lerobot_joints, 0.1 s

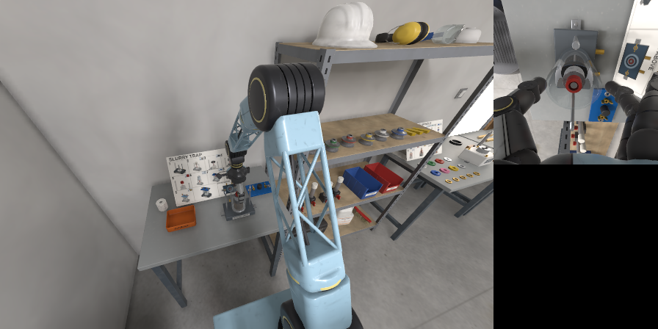R joints -3 28 1 110 -1 42 4, 674 38 959, 0 0 -100, 100 0 0, 98, tips 0 -61 176, 30 121 160, 0 61 178, -30 121 160. Torso joints 492. Camera 23 179 1656, 76 -22 -61, -28 -96 0
{"j1.pos": -3.0, "j2.pos": 28.3, "j3.pos": 0.7, "j4.pos": 109.9, "j5.pos": -0.6, "j6.pos": 41.7, "j7.pos": 4.0, "grip.pos": 65, "thumb_x.pos": 0.0, "thumb_y.pos": -60.7, "thumb_z.pos": 175.9, "index_x.pos": 30.3, "index_y.pos": 121.0, "index_z.pos": 160.3, "middle_x.pos": 0.0, "middle_y.pos": 61.1, "middle_z.pos": 178.3, "ring_x.pos": -30.3, "ring_y.pos": 121.4, "ring_z.pos": 160.0, "t1.pos": 491.8}

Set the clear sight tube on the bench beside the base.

{"j1.pos": -3.0, "j2.pos": 29.3, "j3.pos": 0.7, "j4.pos": 110.3, "j5.pos": -0.6, "j6.pos": 40.1, "j7.pos": 4.0, "grip.pos": 59, "thumb_x.pos": 0.0, "thumb_y.pos": -62.0, "thumb_z.pos": 175.9, "index_x.pos": 30.3, "index_y.pos": 124.8, "index_z.pos": 156.6, "middle_x.pos": 0.0, "middle_y.pos": 55.0, "middle_z.pos": 178.3, "ring_x.pos": -30.3, "ring_y.pos": 125.1, "ring_z.pos": 156.5, "t1.pos": 491.9}
